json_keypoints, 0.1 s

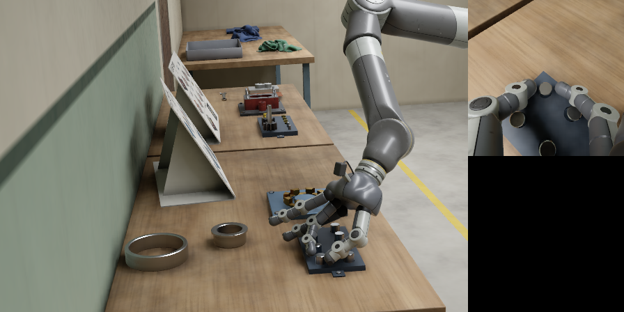R 516 556 36, 49 58 -65, 78 -63 2, 26, tips 0 -26 176, 30 125 157, 0 24 178, -30 124 157. Base. Camera 433 1893 612, 18 -95 -27, -98 -17 -6
{"arm": {"points": [456.7, 486.2, 113.4, 497.9, 570.8, 35.4, 533.8, 541.7, 36.4], "thumb": [0.0, -26.0, 176.0], "index": [30.3, 124.8, 156.9], "middle": [0.0, 23.5, 178.2], "ring": [-30.3, 124.1, 157.2]}, "base": [0.0, 0.0, 0.000]}

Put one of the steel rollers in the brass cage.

{"arm": {"points": [456.6, 486.4, 109.9, 501.8, 567.9, 32.2, 529.8, 545.1, 33.0], "thumb": [0.0, -21.1, 176.0], "index": [30.3, 124.5, 157.3], "middle": [0.0, 18.6, 178.2], "ring": [-30.3, 124.5, 156.8]}}
